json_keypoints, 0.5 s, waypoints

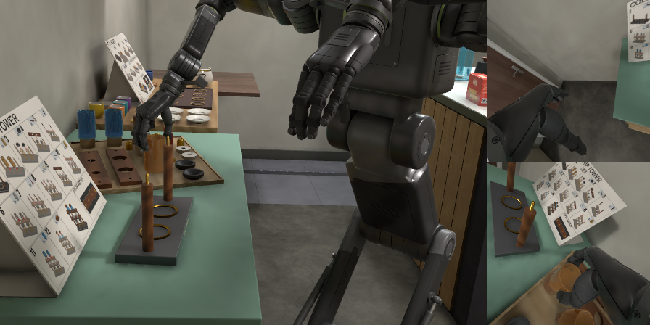R 309 -461 120, 0 0 -100, 100 -7 0, 49, tips 15 14 124, 24 78 125, 6 78 125, -10 40 59, -21 40 54. L 510 199 345, 0 0 -100, -100 0 0, 96, tips 15 12 123, 21 -106 124, 4 -106 125, -13 -107 122, -28 -104 102. Base. Camera 1140 632 528, -70 -65 -31, -69 72 4
{"right": {"points": [308.4, -461.5, 240.4, 274.3, -458.7, 120.3, 343.0, -463.7, 120.5], "thumb": [14.9, 13.8, 124.5], "index": [23.9, 77.8, 125.3], "middle": [6.4, 77.6, 124.9], "ring": [-9.5, 39.9, 59.2], "little": [-21.2, 39.7, 54.3]}, "left": {"points": [510.0, 198.8, 464.9, 452.2, 198.8, 344.8, 568.2, 198.9, 344.9], "thumb": [15.1, 12.0, 123.1], "index": [21.1, -105.7, 124.2], "middle": [4.0, -106.2, 125.3], "ring": [-12.5, -106.9, 121.5], "little": [-28.1, -104.4, 102.2]}, "base": [0.0, 0.0, 0.000]}

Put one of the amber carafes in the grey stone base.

{"right": {"points": [405.9, -407.1, 288.9, 379.8, -403.9, 168.8, 433.2, -410.7, 169.1], "thumb": [16.2, 36.3, 120.6], "index": [22.7, 66.1, 123.4], "middle": [6.3, 67.0, 122.2], "ring": [-10.5, 41.6, 56.6], "little": [-21.5, 41.5, 51.0]}, "left": {"points": [510.7, 198.9, 464.5, 452.8, 198.8, 344.5, 568.8, 198.9, 344.6]}}
